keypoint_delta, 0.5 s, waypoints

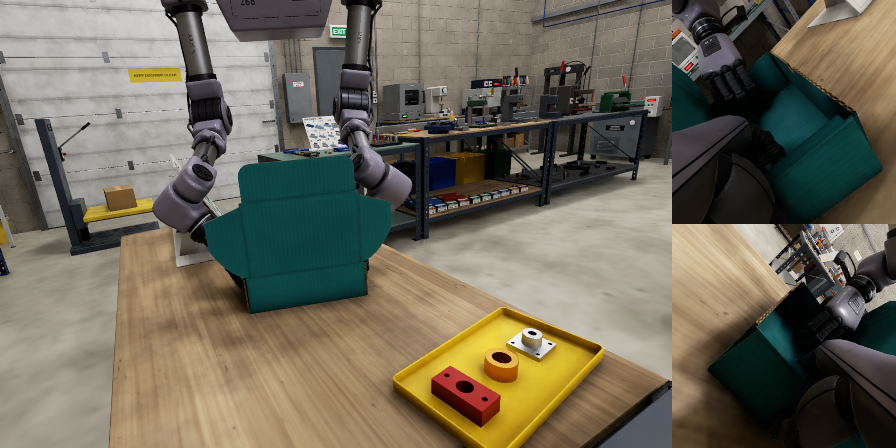R -211 351 717, 12 97 -23, 98 -7 21, 14, tips 15 40 123, 23 69 124, 5 70 124, -13 68 121, -33 70 110. L 1 361 759, 1 100 -6, 98 0 20, 58, tips 15 -9 125, 24 -83 125, 5 -81 125, -13 -76 121, -34 -76 109. Base. Camera 378, -2 30 95, 100 7 0

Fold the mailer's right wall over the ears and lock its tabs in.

R501501516515485464487489458t501508497i500496500m500499500r500498499l500499500 L499507501502498500511502500t500498500i500503500m500500500r500500500l500500500 B500500500
